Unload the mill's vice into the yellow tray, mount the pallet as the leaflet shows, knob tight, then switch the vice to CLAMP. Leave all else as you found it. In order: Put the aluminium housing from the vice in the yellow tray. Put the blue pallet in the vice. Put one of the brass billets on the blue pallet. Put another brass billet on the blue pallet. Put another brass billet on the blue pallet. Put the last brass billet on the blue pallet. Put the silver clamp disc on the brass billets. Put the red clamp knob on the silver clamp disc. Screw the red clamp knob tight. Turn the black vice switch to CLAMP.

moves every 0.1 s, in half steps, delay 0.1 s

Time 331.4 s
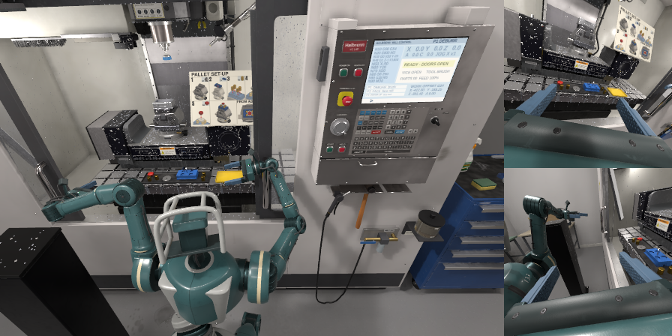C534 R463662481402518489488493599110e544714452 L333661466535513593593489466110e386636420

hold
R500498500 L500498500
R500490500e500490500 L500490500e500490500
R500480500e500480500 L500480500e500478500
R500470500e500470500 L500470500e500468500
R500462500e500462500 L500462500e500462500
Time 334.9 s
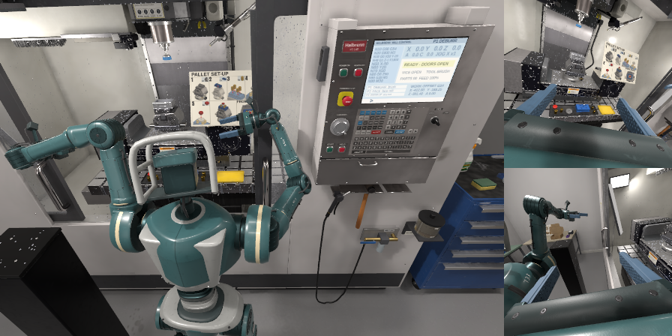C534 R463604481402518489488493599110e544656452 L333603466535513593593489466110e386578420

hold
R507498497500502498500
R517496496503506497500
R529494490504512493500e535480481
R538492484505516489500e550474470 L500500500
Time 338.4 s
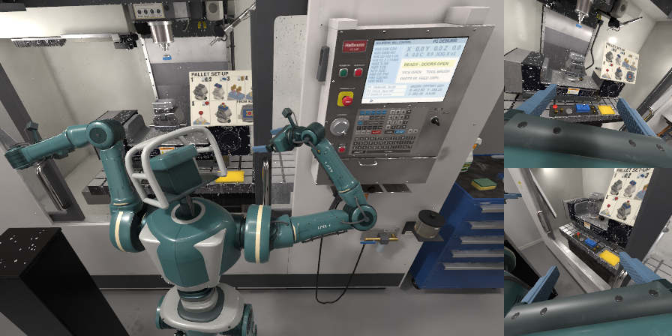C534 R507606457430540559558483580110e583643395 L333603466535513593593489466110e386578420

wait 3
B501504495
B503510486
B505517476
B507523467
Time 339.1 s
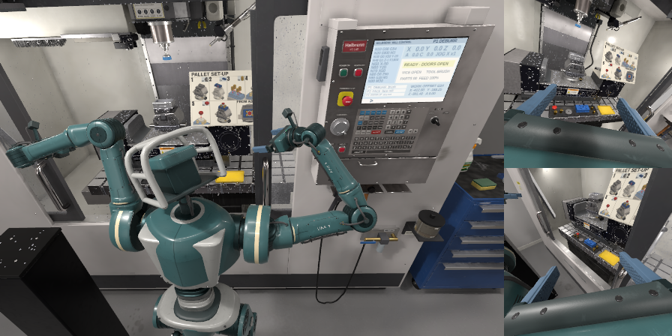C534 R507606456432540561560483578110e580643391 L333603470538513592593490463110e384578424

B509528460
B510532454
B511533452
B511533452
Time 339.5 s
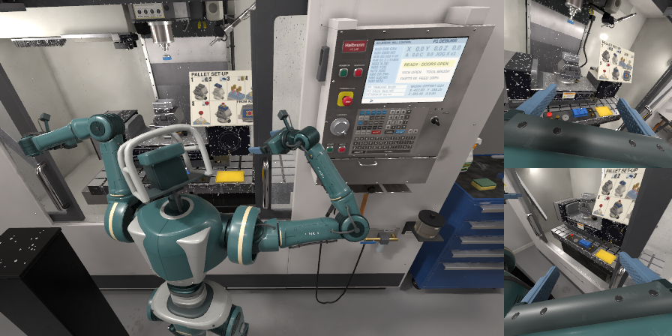C534 R504606454440540569569483570110e568643380 L334603489549513586587490452110e378578438

B510532454
B509529457
B508525463
B506520471
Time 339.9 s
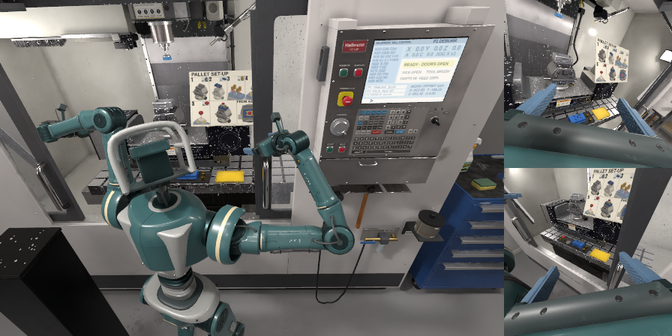C534 R501606452450540577578483560110e555643370 L337603510560513579580489441110e375578452

B504514481
B502507490
hold
hold
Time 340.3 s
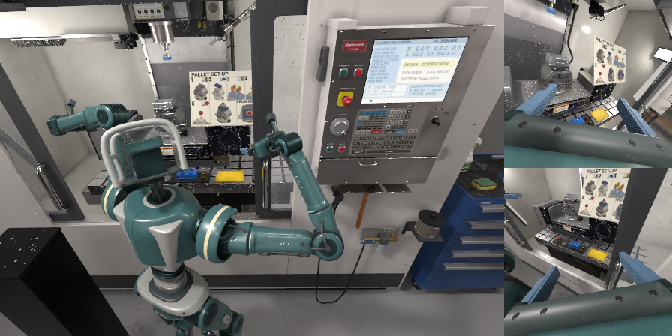C534 R499606451454540579581483556110e551643368 L338603517564513576577489437110e374578457

hold
hold
hold
hold
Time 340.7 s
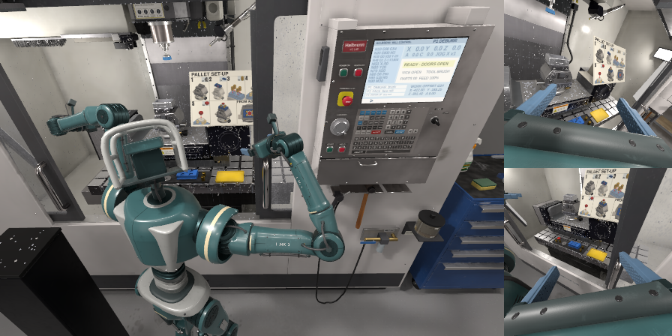C534 R500606451453540579581483556110e552643368 L339603517564513576577489437110e374578456

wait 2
L499504502495500502500
L497510501487500504500
L495516502476498508500e505502507
L488522501463496510500e507504508
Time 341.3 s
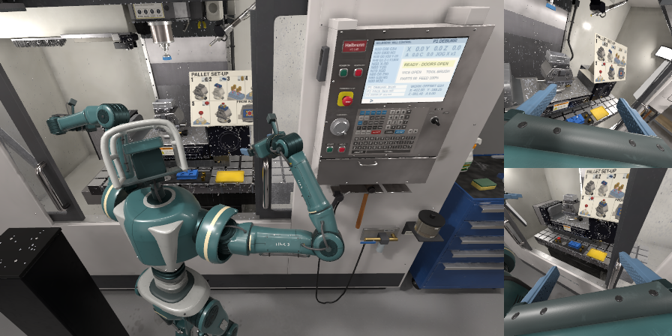C534 R500606451453540579581483556110e552643368 L338604517563520575577487438110e374578458

L481528497452492516500e511506514
L472532493442486522500e514508521
L463532485434478527500e518510523
L451526477432468532500e519512525
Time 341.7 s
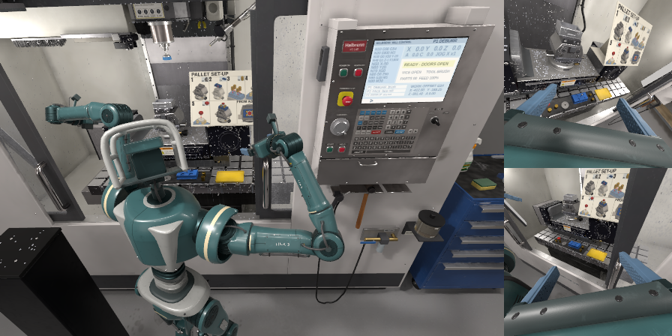C534 R500606451453540579581483556110e552643368 L333610516552555565584477452110e377580461

L438512468431460539500e520514526
L428494461431452548500e519516528
L424472455434444554500e521516529
L426446451442438560500e523518530
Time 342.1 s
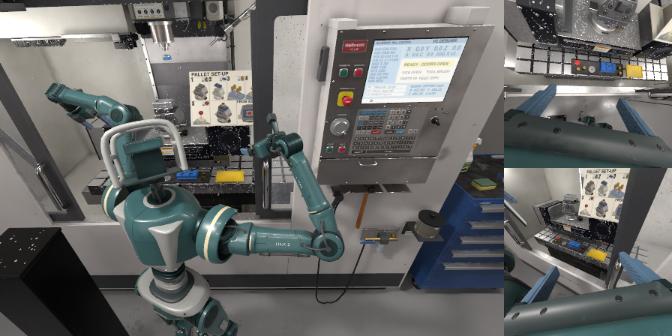C534 R500606451453540579581483556110e552643368 L319611509511592537599492491110e381583467

L433422450452438568500e521518529
L444402451459440571500e522520527
L461386458469444574500e519520525
L479380467477448571500e518518523
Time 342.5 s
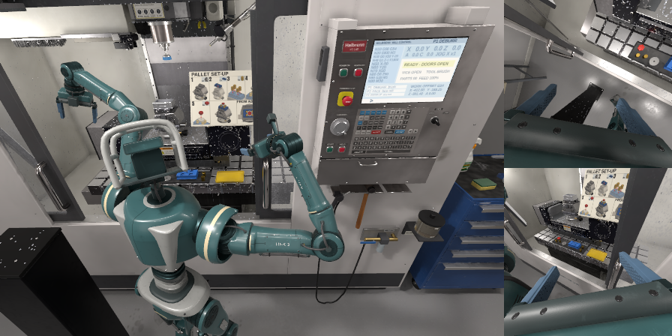C534 R500606451453540579581483556110e552643368 L305593498455589497585543530110e386587473

L498384477484456566500e517516520
L508392484489466562500e516516517
L516408490493474553500e513514514
L519428494495482540500e508510511
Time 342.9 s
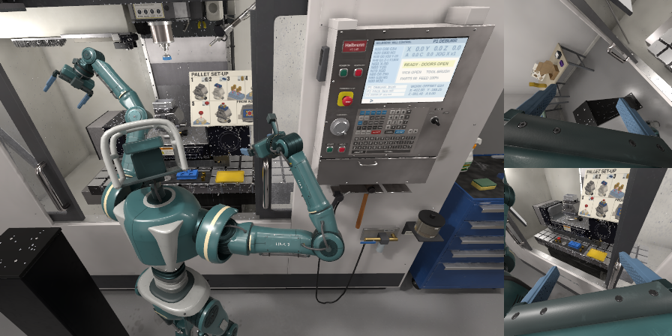C534 R500606451453540579581483556110e552643368 L305569494424558471543579544110e388590476

L514454498496488525500e505508507
L507478499498494513500
hold
hold
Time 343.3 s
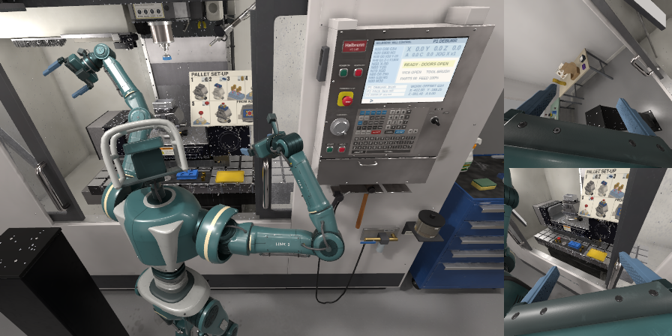C534 R500606451453540579581483556110e552643368 L308560493418544464526585545110e389591477

hold
L500500500
L497504501497498501500
L494510499495490502500
L487518498490482502500
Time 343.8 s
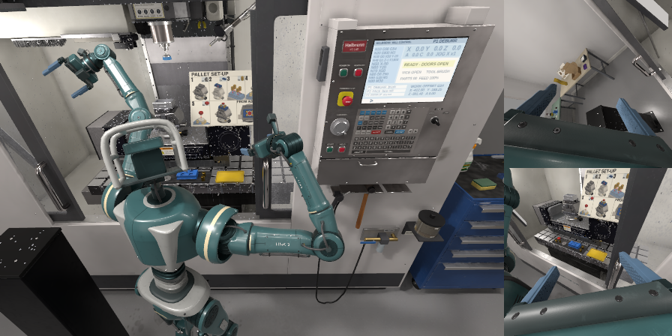C534 R500606451453540579581483556110e552643368 L307561493419543461524586544110e389592479

L483526498484472505500
L481530497478464507500
L482534495474458511500
L484532492471454517500
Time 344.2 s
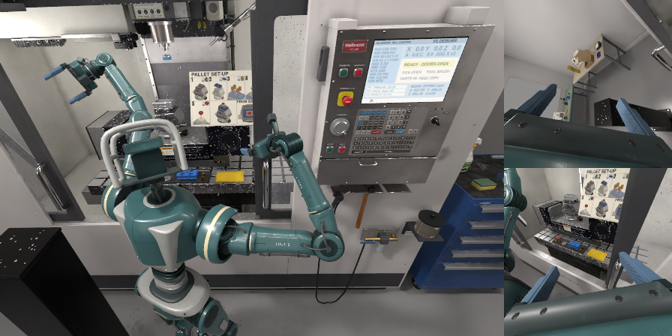C534 R500606451453540579581483556110e552643368 L304567492430531436509593535110e383600489

L488530489469450520500
L490526488467450521500
L492522489466452523500
L498516490466454527500
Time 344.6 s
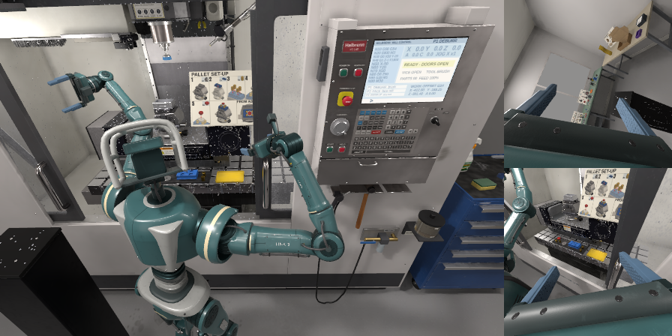C534 R500606451453540579581483556110e552643368 L302573490455503411485598511110e373615500

L504512493465456529500
L507508495465456529500e449566521
L511506497463456533500e448564514
L513504500463460533500
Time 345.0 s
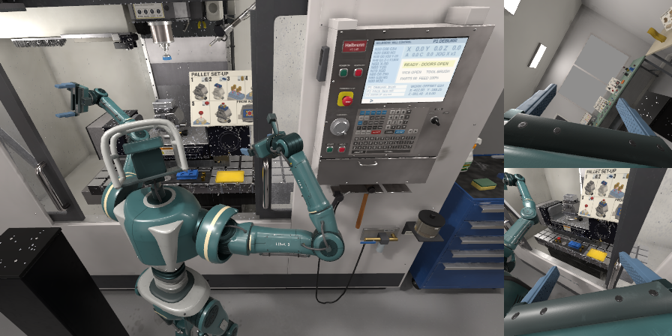C534 R500606451453540579581483556110e552643368 L303575489489471405464591477110e362629505

L516502504460462534500
L519500507460464534500
L521500511459464535500
L522500514459464535500
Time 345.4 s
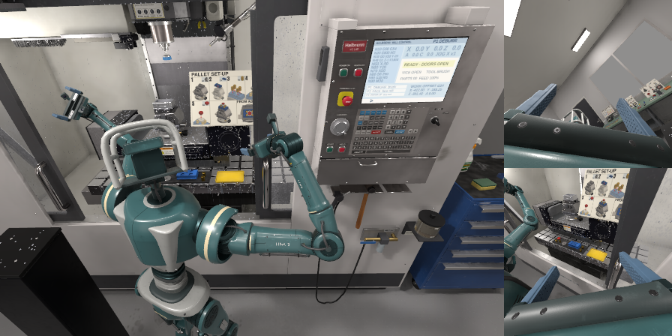C534 R500606451453540579581483556110e552643368 L307575490525447419455568442110e350643505

L523500516459466535500
L525502522459468535500
L525502526458468534500
L526504529457468536500e447528471
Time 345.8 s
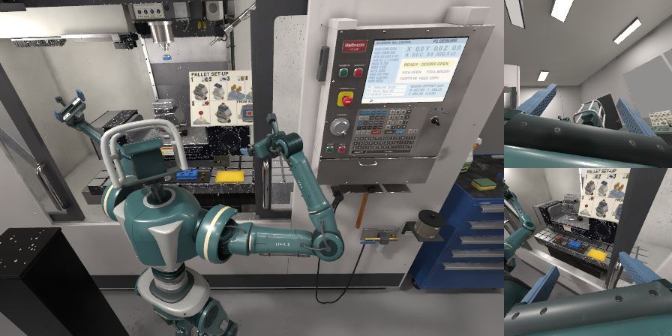C534 R500606451453540579581483556110e552643368 L312575495557437448459534415110e337653501

L526506529457468536500
L525510531455468535500
L523512534455468535500
L522514536456470534500
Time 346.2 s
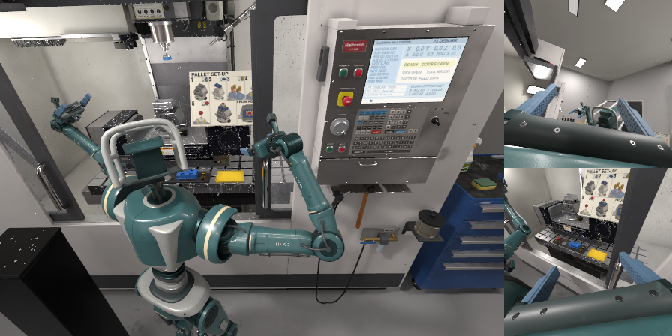C534 R500606451453540579581483556110e552643368 L318577502582445484477494403110e326657493

L522516536458470534500
L519518537455468535500
L518520536455468535500
L514522534456468534500
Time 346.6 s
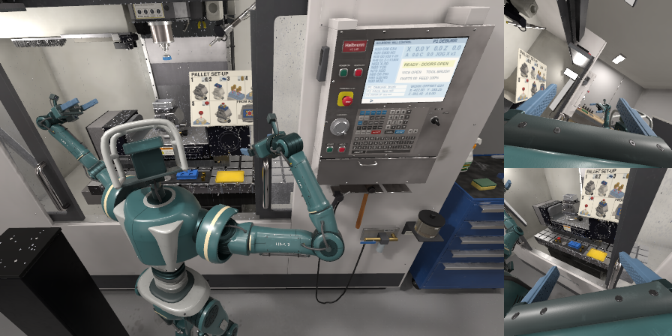C534 R500606451453540579581483556110e552643368 L322581509593468519505460408110e315657484

L512524538456466534500e461478453
L509526536458466534500e460472450
L506526532458466534500e457462431
L502526530459466533500e451450407
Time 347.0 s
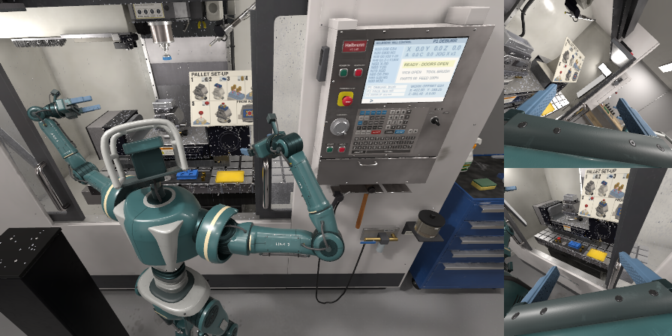C534 R500606451453540579581483556110e551643368 L324586517588503547539440430110e306650472

L501528530460464534500e453430390
L499526529462464535500e472416400
L496524525463464537500
L499524524463464537500
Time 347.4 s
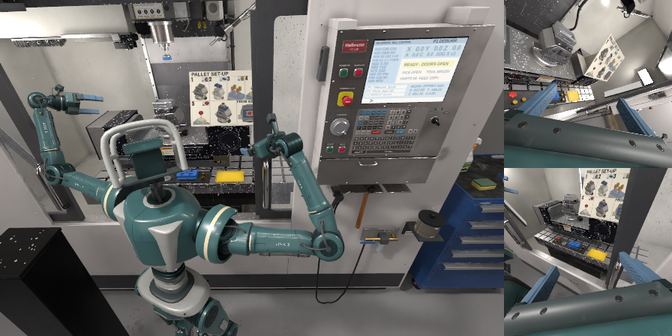C534 R500606451453540579581483556110e552643368 L324592523568541561570439463110e300633451

L495522522466462536500
L492522520467462539500
L491520518468462540500
L490516515472462542500
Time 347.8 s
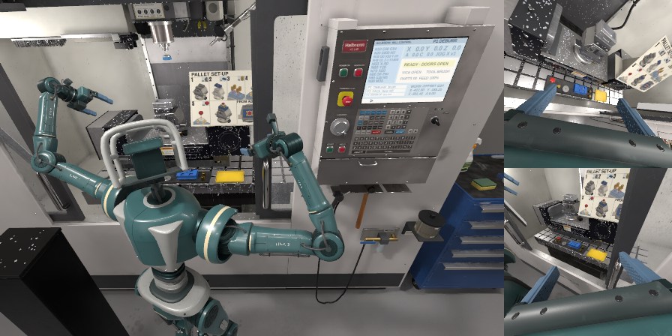C534 R500606451454540579581483556110e552643368 L323597528533572561591458500110e305614445

L492512512475464541500
L493510510478468538500
L494506508482472536500
L493504505485478528500
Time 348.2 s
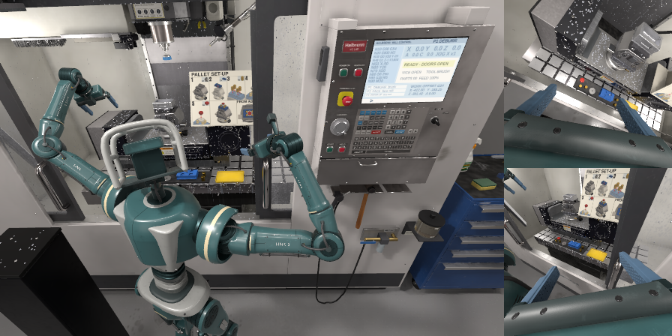C534 R500606451454540579581483556110e552643368 L321599530496585552596488527110e316600444

L495502504489484521500
L496500503494490512500
hold
hold
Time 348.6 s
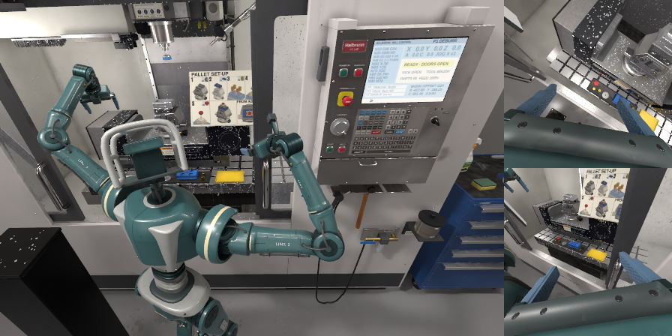C534 R500606451453540579581483556110e552643368 L321600531482587546594500535110e320596445

hold
hold
B500501498
B501505493
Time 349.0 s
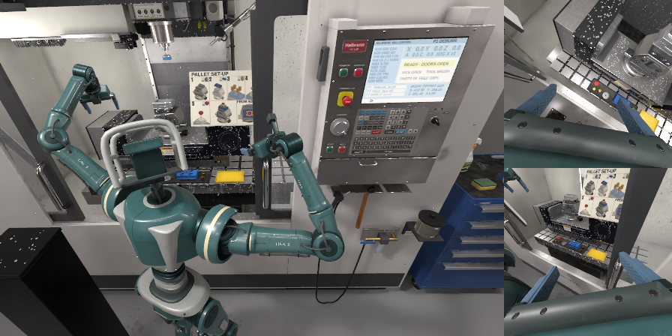C534 R500606451454540579581483556110e551643368 L321600531483587547594500535110e320596445

B503511484
B505518475
B507524467
B509529461
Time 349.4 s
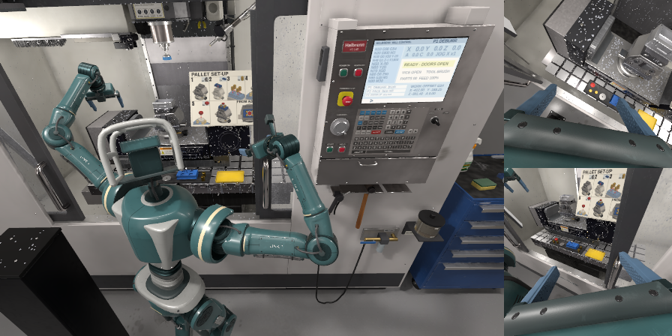C534 R498606450459540582585483550110e544643363 L325599542486587548596500529110e318596457

L499502502 B510532456
B510533453
B510534451
B510534451
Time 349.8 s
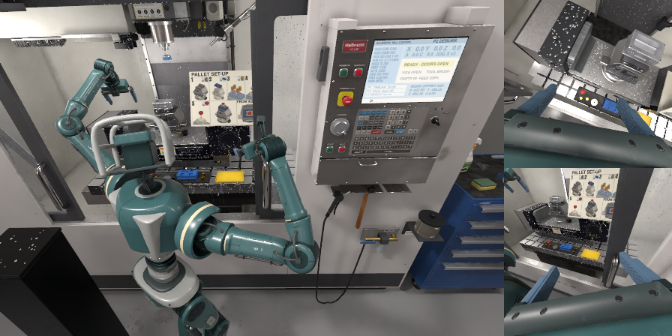C534 R494606449471540587591483538110e527643357 L335600564493587549599500515110e317596480

B510533454
B509530458
B508525464
B506520471
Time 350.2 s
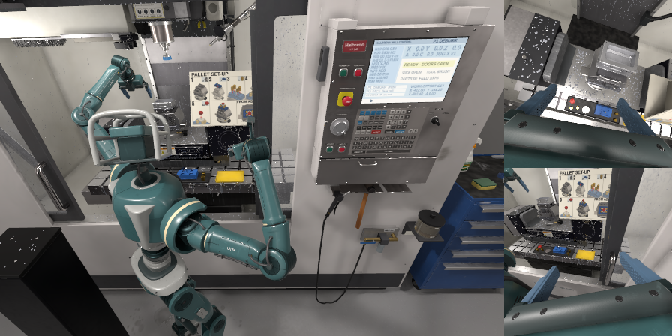C534 R490606448482540590595483526110e512643352 L347600583499587549600500502110e319596502

B504515479
B502509488
hold
hold
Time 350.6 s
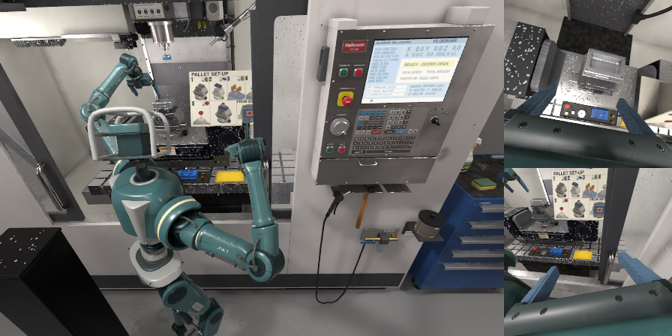C534 R489606448486540591596483522110e506643352 L352600589501587550600500498110e320596509

hold
hold
hold
L496510524498500500460
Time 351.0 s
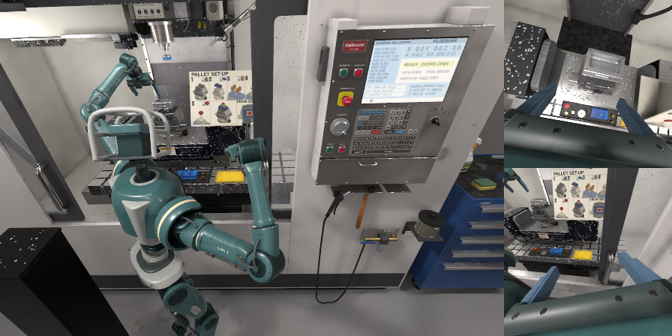C534 R489606448486540591596483522110e506643351 L352600588501587550600500498110e320596509

L496518546496500500460
L493528572492500501460
L492536588492500501460
L492542586492498501460
